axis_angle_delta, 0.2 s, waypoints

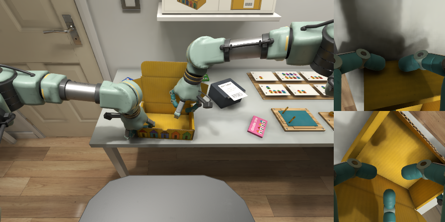R 505 -50 94, -1 20 -98, -12 97 20, 37, tips 0 -27 133, 23 13 132, -23 13 132. L 481 115 15, 24 0 -97, 84 50 21, 26, tips 0 22 129, 17 -5 129, -20 -11 132. Base. Head 0 47. Camera 106 0 529, 68 0 -74, 0 -100 0

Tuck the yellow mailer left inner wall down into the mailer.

right position: -0.2 -1.3 -0.2; rotation: 0.38 0.07 -0.92 7.0; gripper: 3.8; thumb: 0.0 -0.1 0.0; index: 0.0 0.0 0.0; middle: 0.0 0.0 0.0
left position: 0.1 0.2 3.0; gripper: 3.6; thumb: 0.0 0.3 0.3; index: 0.5 -0.7 0.3; middle: -0.3 -0.2 0.1
base: 0.0 0.0 0.0
head: -0.1 0.0
